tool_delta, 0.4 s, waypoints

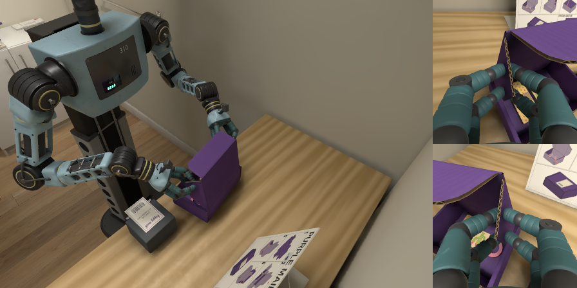R -82 703 512, 85 53 -4, -12 13 -98, 0, tips 19 -8 129, 19 4 127, -19 6 129, -19 -7 131. L 44 701 704, 38 52 -76, -85 -13 -51, 0, tips 19 7 130, 19 -6 129, -19 -6 130, -19 7 132. Base. Camera 865, 0 70 71, 100 0 0

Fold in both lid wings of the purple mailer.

R485482503475520517500t500514493i500480490m500474482r500529480 L484518503525518483500t500481490i500528483m500528481r500471480 B500500500
